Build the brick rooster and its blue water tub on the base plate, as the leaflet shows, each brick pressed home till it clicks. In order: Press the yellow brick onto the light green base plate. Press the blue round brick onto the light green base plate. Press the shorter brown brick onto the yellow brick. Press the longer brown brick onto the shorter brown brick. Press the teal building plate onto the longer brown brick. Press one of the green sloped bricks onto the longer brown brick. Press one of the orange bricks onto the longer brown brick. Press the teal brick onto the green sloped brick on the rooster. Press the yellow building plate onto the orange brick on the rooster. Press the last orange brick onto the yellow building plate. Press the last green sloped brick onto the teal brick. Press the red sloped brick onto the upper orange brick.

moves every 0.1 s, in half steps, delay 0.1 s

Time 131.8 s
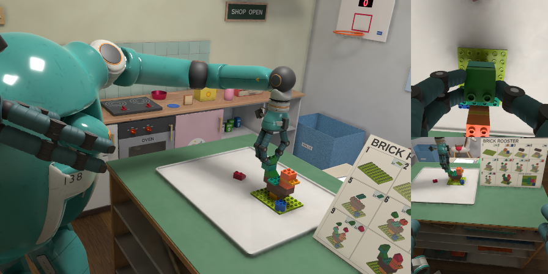C522 R460542356570546555563498422126t500425646i512574647m488574647e393586315 L554615503495600494584507553025t500522645i512479646m488480646e497567550

L499510497505500494500
L503510499492500512500
L501510498495500506500
L497510496504500493500
L498510499502500496500
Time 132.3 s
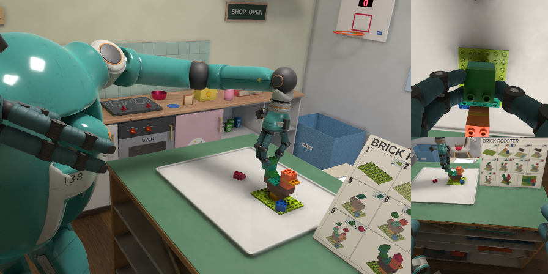C522 R460542356570546555563498422126t500425646i512574647m488574647e393586315 L554615503497600495584505554025t500521644i512479646m488479646e497567550

L500510500496500507500
L501506498497500505500
L499502497503502499500
hold
hold
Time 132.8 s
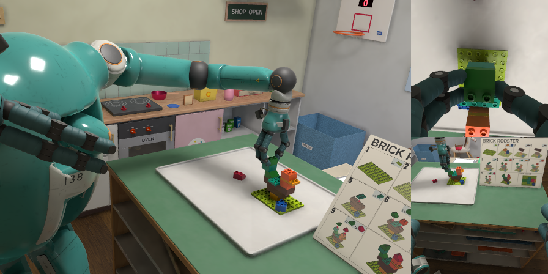C522 R460542356570546555563498422126t500425646i512574647m488574647e393586315 L554615503498600496584504554025t500522644i512479646m488480646e497567550

hold
L500500500t500486495i500512496m500512496
Lt500501500i500501500m500501500
L500498500t500501500i500499500m500499500
L500496500t500502500i500497500m500497500
L500484500t500502500i500496500m500496500
L499470502t500508500i500492500m500491500
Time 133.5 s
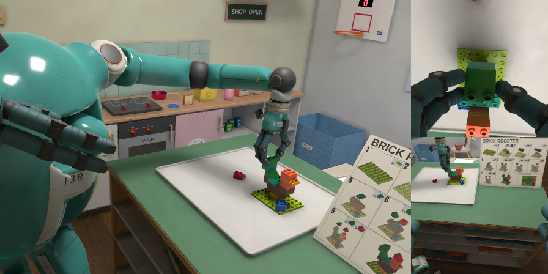C522 R460542356570546555563498422126t500425646i512574647m488574647e393586315 L554615503498600497585504553030t500524645i512477646m488477647e497567550

L489462512500508500500t500515500i500485500m500485500
L478462525500518500500
L469480538502532501500t500508500i500491500
L464504544502546501500
L464526544499554502500
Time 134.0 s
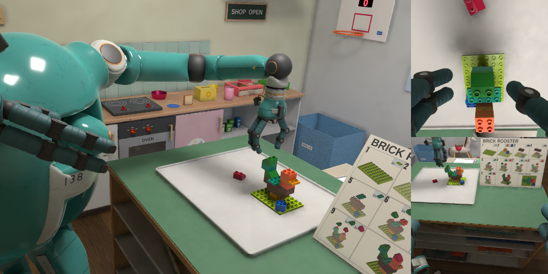C522 R460542356570546555563498422126t500425646i512574647m488574647e393586315 L550607507498600497591503541059t500539645i512463646m488463647e494562555

L468538540500556500500m500499500
L472548533502556501500
L475552530502556501500
L476554528500556500500
L476554528500554500500
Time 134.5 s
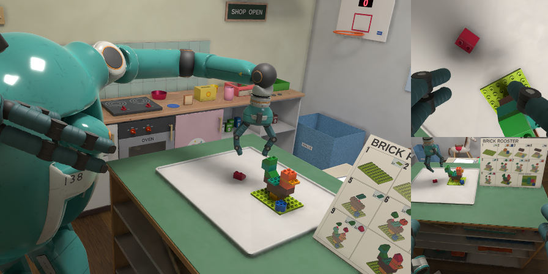C522 R460542356570546555563498422126t500425646i512574647m488574647e393586315 L542617518496600500600504491061t500539645i512461646m488461647e485561564

L478550525500548500500
L483544520500544500500
L486538518501536498500
L488534514501526498500
L491526509500514500500
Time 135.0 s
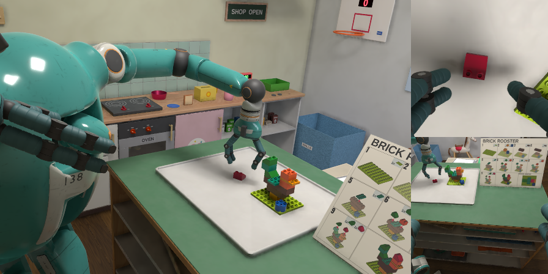C522 R460542356570546555563498422126t500425646i512574647m488574647e393586315 L536630524497600501587503450061t500539645i512461646m488461647e480561569

L495520506500506500500
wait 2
L500500500
hold
L500502500t500496500i500504500m500504500
L501512498t500495500i500505500m500505500
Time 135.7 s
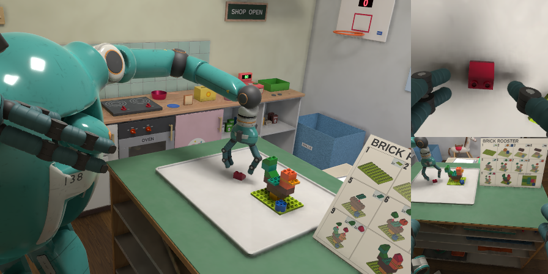C522 R460542356570546555563498422126t500425646i512574647m488574647e393586315 L535634526497600502583503444061t500539645i512461646m488461647e478562569

L503522499502502501500m500505500
L502526501t500495500i500505500m500505500
L502524501t500496500i500505500m500505500
L500518500t500496500m500505500
L500510500t500496500i500504500m500505500
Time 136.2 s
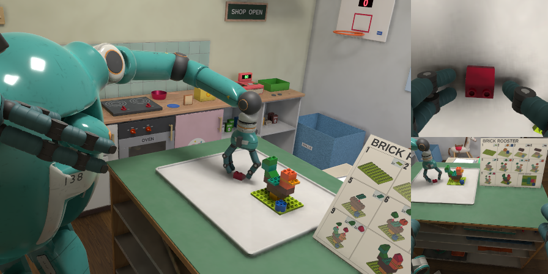C522 R460542356570546555563498422126t500425646i512574647m488574647e393586315 L535639526497600502582504444048t500533645i512468646m488468647e479565568

L500504500t500496500i500504500m500505500
Lt500496500i500504500m500505500
Lt500496500i500504500m500505500
Lt500496500i500504500m500505500
Lt500496500i500504500m500505500
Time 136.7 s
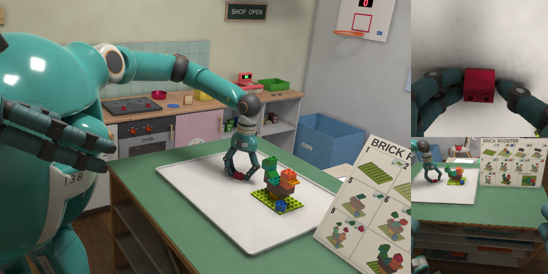C522 R460542356570546555563498422126t500425646i512574647m488574647e393586315 L536641525497600502583504444036t500527645i512473646m488475647e479566568

Lt500496500i500504500m500505500
Lt500499501i500504501m500502500
Lt500501500i500504500m500500499
L500498500t500495498i500503499m500505498
L501486498500504500500t500483494i500511496m500514495
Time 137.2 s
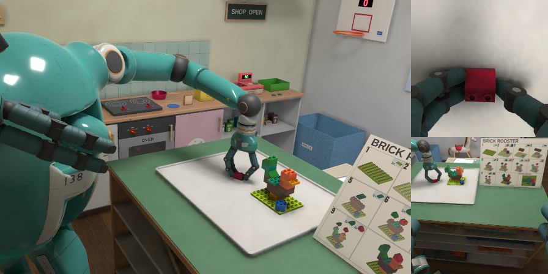C522 R460542356570546555563498422126t500425646i512574647m488574647e393586315 L535640525497600502583504444029t500525646i512478647m488478647e479566568

L502470496500510500500t500473488i500518493m500521492
L505458494500520500500t500471487i500521492m500523491
L508452488498534499500
L513446484498546499500i500521492
L514442482500554500500m500524491
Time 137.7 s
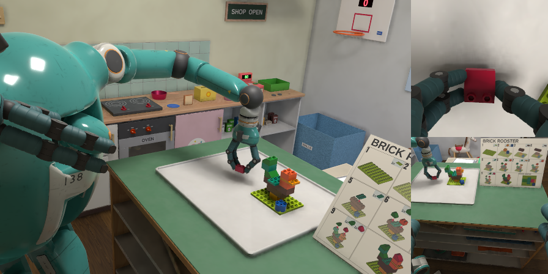C522 R460542356570546555563498422126t500425646i512574647m488574647e393586315 L536632524498600503573504432025t500522644i512479646m488480646e480562568

L515440479500558500500
L516442477500558500500
L519442476500558500500
L520444474498558499500
L522448471498560499500
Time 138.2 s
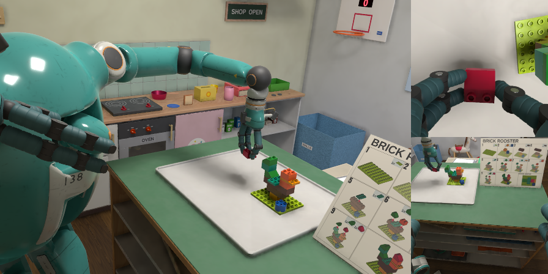C522 R460542356570546555563498422126t500425646i512574647m488574647e393586315 L541616518499600503528503404025t500522644i512479646m488480646e484558565

L525454465501560498500
L531466457501558498500
L535480453498558499500
L539492450498558499500
L540498449500558500500
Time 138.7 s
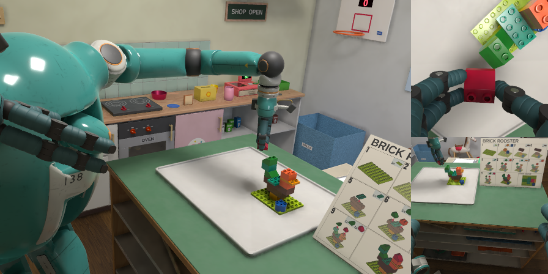C522 R460542356570546555563498422126t500425646i512574647m488574647e393586315 L549606508502600502473502404025t500522644i512479646m488480646e493559557

L541500447500558500500
L538504448498558499500
L535508453499554497500
L530510459501546498500
L526514466500536500500
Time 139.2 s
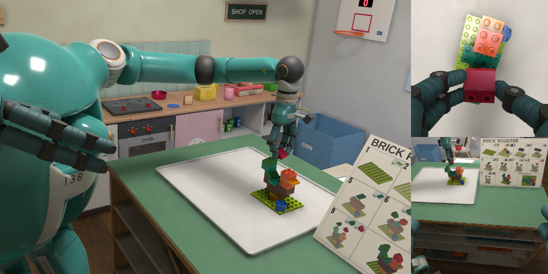C522 R460542356570546555563498422126t500425646i512574647m488574647e393586315 L559606494502600500428501431025t500522644i512479646m488480646e503562543

L522518471498528499500
L515518479498518499500
L509516487
L505510496501502498500
hold
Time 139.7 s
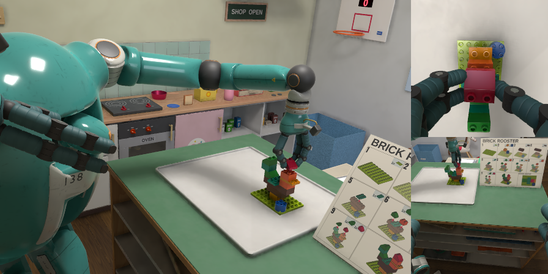C522 R460542356570546555563498422126t500425646i512574647m488574647e393586315 L564610487502600499414501449025t500522644i512479646m488480646e506564535

L500500500500500500500
hold
hold
L498502499503498499500
L498506499505498496500
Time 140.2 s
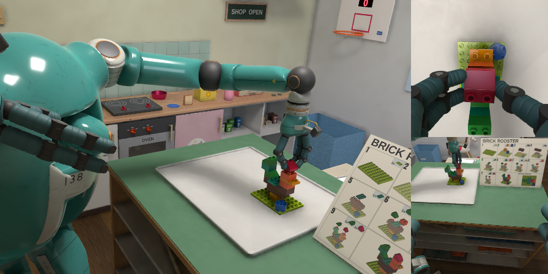C522 R460542356570546555563498422126t500425646i512574647m488574647e393586315 L564611487502600499414502449025t500522644i512479646m488480646e506564535

L498506499
L500504500i500522491m500523491
L500504500
L500504500
L500504500
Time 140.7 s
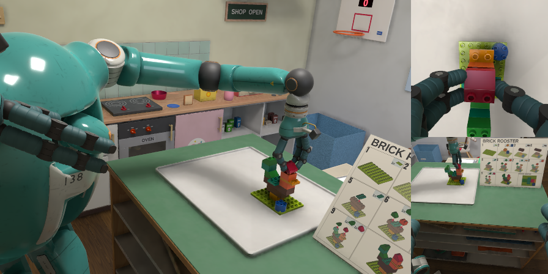C522 R460542356570546555563498422126t500425646i512574647m488574647e393586315 L564612487504600501415504448025t500522644i512479646m488480646e506564535

L500504500
L498506499
L497506501
hold
L499504502
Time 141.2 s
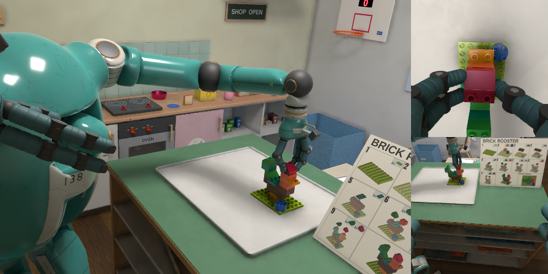C522 R460542356570546555563498422126t500425646i512574647m488574647e393586315 L564613487504600501415504448025t500522644i512479646m488480646e506564535

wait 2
L499510502505500503500
L499516502510500503500
L496520503507498504500
L495522504504498505500
L495518504506500501500
